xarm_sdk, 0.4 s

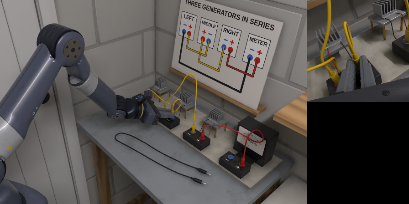R 627 -330 65, 58 -73 -37, -78 -63 -1, 11. Camera -298 -570 760, 79 26 -56, 32 -95 0
arm.set_servo_cartesian([627.5, -329.8, 64.6, -179.0, -68.6, -52.2])
arm.set_gripper_position(82)

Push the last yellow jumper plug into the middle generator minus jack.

arm.set_servo_cartesian([626.6, -329.7, 52.2, -179.2, -68.0, -52.0])
arm.set_gripper_position(2)
